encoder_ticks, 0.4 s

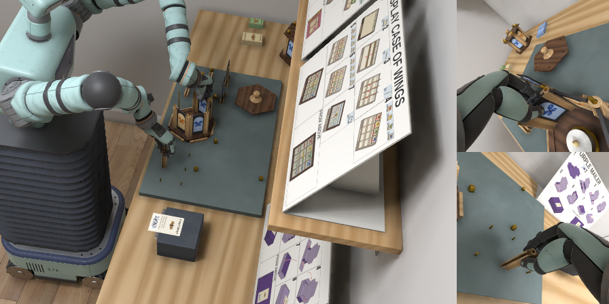R joints 133 48 -127 132 85 -76 160, 444 -141 918, 0 1 -100, 91 -41 -1, 6, tips 13 31 104, 20 51 105, 6 48 105. L joints 122 34 -112 95 120 -104 169, 534 99 936, -1 6 -100, -56 -83 -4, 0, tips 12 -31 104, 20 -44 105, 6 -44 105. Torso joints 204. Base. Camera 636 -1214 2199, 0 65 -76, 99 10 9
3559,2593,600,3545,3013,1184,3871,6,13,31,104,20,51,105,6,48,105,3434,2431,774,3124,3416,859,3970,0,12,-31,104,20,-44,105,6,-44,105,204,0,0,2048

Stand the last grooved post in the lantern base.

3621,2638,621,3552,3077,1195,3776,0,13,34,103,20,49,105,5,47,105,3434,2431,774,3124,3416,860,3971,1,12,-30,104,20,-45,105,6,-45,105,204,0,0,2048
